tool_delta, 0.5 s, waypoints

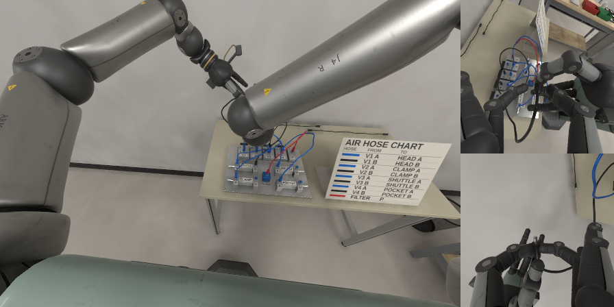R 69 292 495, 4 26 97, -26 93 -24, 5, tips 0 -13 127, 23 87 142, 0 10 130, -23 78 145. L 51 282 494, 72 67 -19, -2 -25 -97, 30, tips 0 25 145, 23 -103 129, 0 -23 147, -23 -103 129. Base. Head 6 49. Camera 1556, 0 76 65, 100 0 0

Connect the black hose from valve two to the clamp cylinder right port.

R500500500500500500495t500514492i500502499m500479485r500500500 L500500500500500500491t500496500i500500500m500505500r500501500 B500500500 E500499
